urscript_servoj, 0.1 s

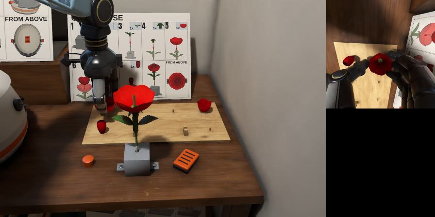R joints -34 65 -44 73 -132 -58 146, 880 161 58, 4 2 -100, 96 29 4, 60, tips 0 -42 175, 30 26 178, 0 41 178, -30 27 178. Torso joints 513. Base. Camera 257 -170 482, 81 19 -55, 23 -97 1
servoj([-0.6012, 1.1324, -0.7733, 1.2724, -2.2959, -1.0206, 2.5535])
rq_move(154)
set_thumb([0.000, -0.042, 0.175])
set_index([0.030, 0.026, 0.178])
set_middle([0.000, 0.041, 0.178])
set_ring([-0.030, 0.027, 0.178])
set_torso([0.513])
set_base([0.000, 0.000, 0.0000])

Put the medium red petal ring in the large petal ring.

servoj([-0.6086, 1.1003, -0.7905, 1.2746, -2.3127, -1.0517, 2.5608])
rq_move(179)
set_thumb([0.000, -0.029, 0.173])
set_index([0.030, 0.018, 0.176])
set_middle([0.000, 0.034, 0.177])
set_ring([-0.030, 0.020, 0.176])
